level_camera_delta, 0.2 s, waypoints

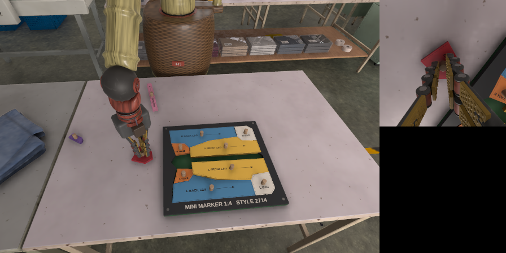R -158 566 381, 0 100 0, 79 0 61, 11. Base. Camera 1401, 1 76 65, 100 -1 0

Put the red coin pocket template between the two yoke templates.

R501477499500501500490 B500500500
